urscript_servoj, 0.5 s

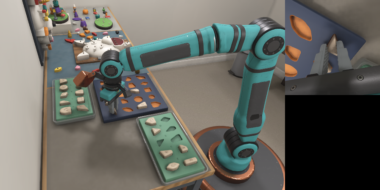R joints 15 8 100 0 73 33, 702 -167 40, 0 0 -100, 74 68 0, 17. Base. Camera 824 493 673, -27 -72 -64, -95 31 6
servoj([0.2562, 0.1312, 1.7367, 0.0028, 1.2712, 0.5708])
rq_move(215)
set_base([0.000, 0.000, 0.0000])

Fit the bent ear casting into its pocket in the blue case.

servoj([0.2557, 0.1336, 1.7410, 0.0030, 1.2656, 0.5626])
rq_move(192)
set_base([0.000, 0.000, 0.0005])
